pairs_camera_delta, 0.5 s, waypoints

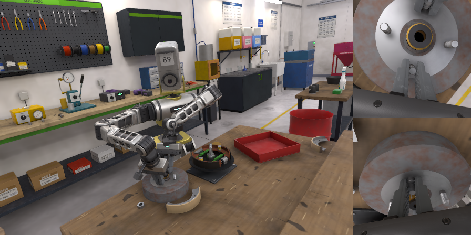R -70 269 895, 21 80 57, -93 -1 36, 11. L -37 240 981, -2 100 -3, -93 -1 36, 11. Base. Camera 567, -10 -95 -28

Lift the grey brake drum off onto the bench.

R: position x=+0 y=-1 z=+2 rotation rx=+0.1 ry=-0.2 rz=-0.1 grip=+24 | L: position x=+0 y=-1 z=+2 rotation rx=-0.7 ry=+0.0 rz=+0.2 grip=+20 | base forward=-1 left=+0 turn_left=+0.0
